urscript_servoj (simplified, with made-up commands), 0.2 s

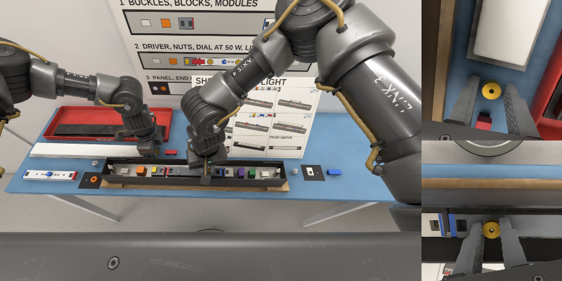R joints 102 -11 -125 111 -51 -1 -164, 370 12 925, 0 0 -100, -21 98 0, 20. L joints 89 27 -122 104 -58 -8 74, 471 215 863, -1 0 -100, 100 -2 -1, 31. Torso joints 813. Base. Head 0 57. Camera 120 0 1495, 54 0 -84, 0 -100 0
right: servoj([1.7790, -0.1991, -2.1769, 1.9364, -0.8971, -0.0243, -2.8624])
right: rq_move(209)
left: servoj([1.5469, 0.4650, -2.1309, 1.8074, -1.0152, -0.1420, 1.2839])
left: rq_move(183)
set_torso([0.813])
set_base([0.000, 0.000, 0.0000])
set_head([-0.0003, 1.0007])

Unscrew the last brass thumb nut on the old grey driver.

right: servoj([1.7642, -0.1916, -2.1625, 1.9323, -0.9190, -0.0297, -2.7097])
right: rq_move(174)
set_base([0.000, 0.000, -0.0001])
